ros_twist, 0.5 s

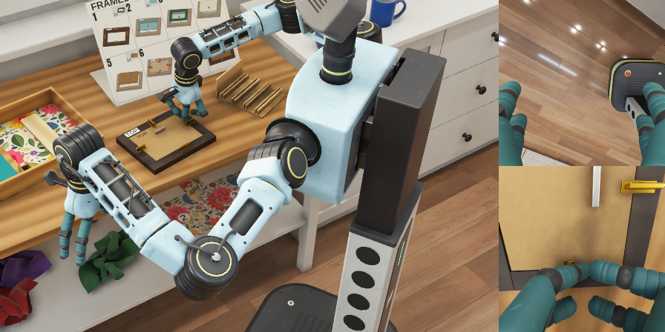R 520 -167 35, 6 -3 -100, 94 -35 7, 0, tips 1 1 132, 19 13 106, -19 13 106, -19 -12 105. L 351 470 269, 0 0 -100, 0 -100 0, 112, tips 19 66 131, 19 -66 131, -19 -66 131, -19 66 131. Base. Camera -332 1241 1371, 31 -67 -68, -89 -45 3

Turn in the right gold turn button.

right_twist: {linear: {x: -0.022, y: 0.039, z: 0.043}, angular: {x: 0.02, y: 0.02, z: 0.00}}
right_gripper: {position: 0.000}
right_thumb: {thumb_x: 0.001, thumb_y: -0.001, thumb_z: 0.002}
right_index: {index_x: 0.000, index_y: 0.000, index_z: 0.000}
right_middle: {middle_x: 0.000, middle_y: 0.000, middle_z: 0.000}
right_ring: {ring_x: 0.000, ring_y: 0.000, ring_z: 0.000}
left_twist: {linear: {x: 0.000, y: 0.000, z: 0.000}, angular: {x: 0.00, y: 0.00, z: 0.00}}
left_gripper: {position: 0.112}
left_thumb: {thumb_x: 0.000, thumb_y: 0.000, thumb_z: 0.000}
left_index: {index_x: 0.000, index_y: 0.000, index_z: 0.000}
left_middle: {middle_x: 0.000, middle_y: 0.000, middle_z: 0.000}
left_ring: {ring_x: 0.000, ring_y: 0.000, ring_z: 0.000}
cmd_vel: {linear: {x: 0.000, y: 0.000}, angular: {z: 0.000}}
